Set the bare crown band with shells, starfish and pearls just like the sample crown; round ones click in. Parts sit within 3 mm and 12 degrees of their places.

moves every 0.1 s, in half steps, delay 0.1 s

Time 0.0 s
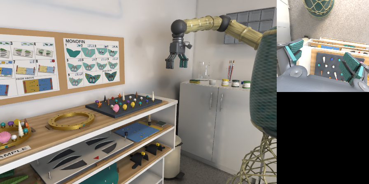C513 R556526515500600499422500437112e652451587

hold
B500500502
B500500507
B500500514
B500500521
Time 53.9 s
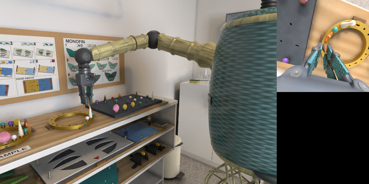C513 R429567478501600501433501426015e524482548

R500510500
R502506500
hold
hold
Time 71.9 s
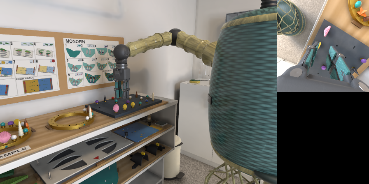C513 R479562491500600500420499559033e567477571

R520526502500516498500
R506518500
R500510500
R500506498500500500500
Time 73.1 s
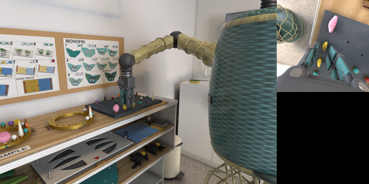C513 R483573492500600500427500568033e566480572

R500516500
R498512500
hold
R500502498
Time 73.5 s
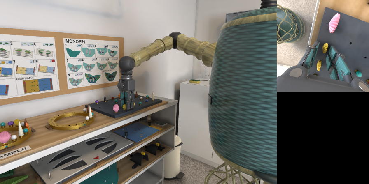C513 R483576492500600500426500568033e565481572

hold
hold
hold
R502500500500500500466
hold
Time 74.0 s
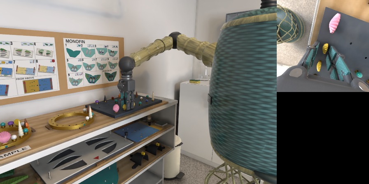C513 R483576491500600500426500568033e565481572

hold
hold
hold
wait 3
R498476498
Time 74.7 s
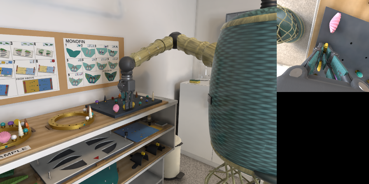C513 R483576492500600500426500568009e566481572

R492452497500494500500
R466448493500468500500e485488491
R437456491500442500500e459486481
R421470490500428498500e444484473
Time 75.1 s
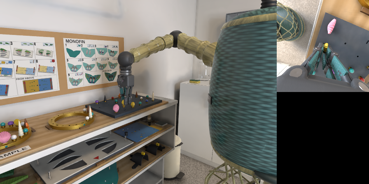C513 R478567491500600500416500555009e562478569

R417480487500424500500
R419488487500422502500
R419490489500422502500
R417494489502422502500
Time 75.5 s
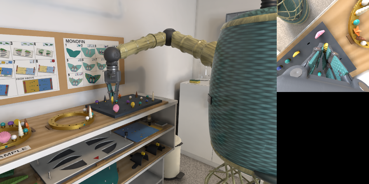C513 R460563488501600500400501499009e548476562

R417494487502422502500
R419496487500424502500
R419498487500424502500
R417500489500422502500
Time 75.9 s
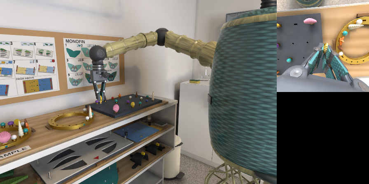C513 R442562486501600500418501443009e535478554

R419502489500422502500
R421502488500426502500
R427506488502430502500
R437510491502440502500
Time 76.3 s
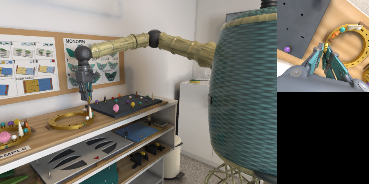C513 R424563483501600499462500408009e522482546

R450514494500452502500
R472516496500474502500
R492518499500492502500
R500514500500498502500
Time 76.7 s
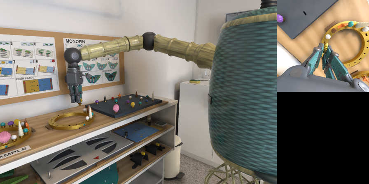C513 R415566482501600500490500401009e517485542

R500508500
hold
hold
hold
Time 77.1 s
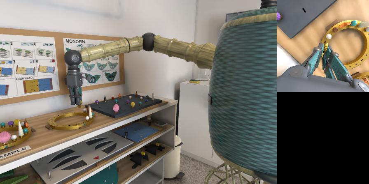C513 R415568482500600500491500400009e517486542

R500514498
R500530498
R500534500e494522502
R498526500
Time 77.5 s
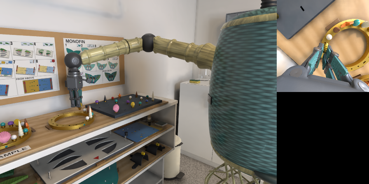C513 R415573482500600500491500400009e516488542

R500518498
R500510498
hold
hold
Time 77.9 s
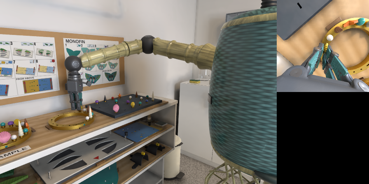C513 R415576482500600500491500400009e516490542

hold
R500502498
R500506498
R500508500
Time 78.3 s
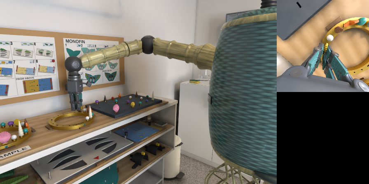C513 R415576482500600500491500400009e516490543

R500504500
hold
hold
R500504500500500500524
hold
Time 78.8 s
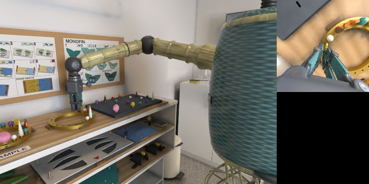C513 R415577482500600500491500400009e516490542

R500502498
hold
hold
hold
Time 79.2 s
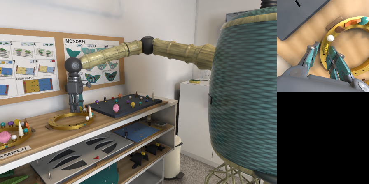C513 R415577482500600500491500400033e516491542

hold
R502476502
R504452506500504500500
R514438531500514500500
